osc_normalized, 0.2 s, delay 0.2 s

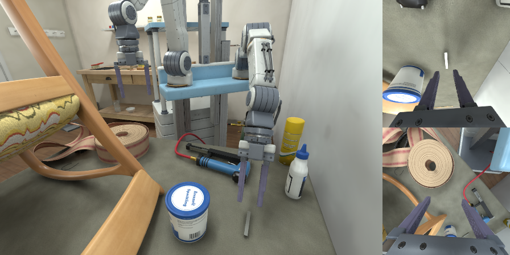R 454 -393 271, 0 0 -100, 0 100 0, 80. L 863 -183 74, 36 -31 -88, 65 76 0, 34. Camera 1127 -414 417, -86 29 -41, 33 94 -4

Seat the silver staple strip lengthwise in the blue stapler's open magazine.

[0.000, 0.000, 0.000, 0.000, 0.000, 0.000, -1.00, -0.002, -0.002, -0.003, 0.000, -0.006, 0.010, 0.22]
